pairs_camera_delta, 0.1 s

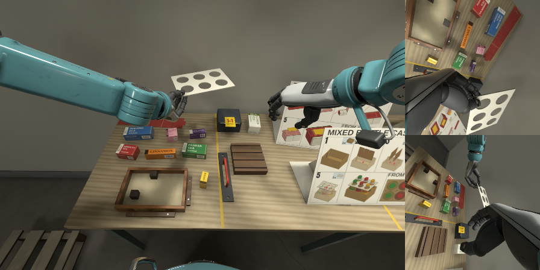R 212 -39 414, 16 41 90, -79 -49 37, 41, tips 15 19 125, 24 75 126, 7 75 125. L -65 -124 525, 39 -68 63, 0 -68 -73, 0, tips 15 -39 124, 24 -52 125, 7 -52 125. Base. Head 0 48. Camera 649, 0 -67 -74

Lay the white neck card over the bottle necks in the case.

R: position x=+1 y=+0 z=+0 rotation rx=+0.0 ry=-0.1 rz=+0.0 grip=+1 thumb thumb_x=+0 thumb_y=+0 thumb_z=+0 index index_x=+0 index_y=+0 index_z=-1 middle middle_x=+0 middle_y=+0 middle_z=+0 | L: position x=+1 y=+0 z=+0 thumb thumb_x=+0 thumb_y=-10 thumb_z=-4 index index_x=-1 index_y=+4 index_z=-1 middle middle_x=-1 middle_y=+5 middle_z=-2 | base forward=-3 left=-27 turn_left=+0.0 | head pan=-0.1 tilt=+0.0
